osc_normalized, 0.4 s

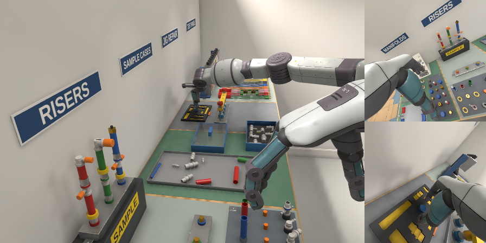R 793 -911 52, 0 -4 -100, 15 -99 4, 29, tips 21 24 153, 22 92 154, 9 54 93. L 585 418 445, 0 0 -100, -100 0 0, 119, tips 22 14 152, 30 -130 154, 6 -130 154. Base. Camera 722 761 714, 9 -91 -41, -100 -7 -6

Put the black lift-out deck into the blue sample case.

[0.002, 0.001, -0.053, 0.000, 0.000, 0.000, 0.51, 0.000, 0.000, 0.000, 0.000, 0.000, 0.000, 0.000, 0.000, 0.000, 0.000, 0.000, 0.000, 0.000, 0.000, 0.000, -1.00, 0.000, 0.000, 0.000, 0.000, 0.000, 0.000, 0.000, 0.000, 0.000, 0.000, 0.000, 0.000]
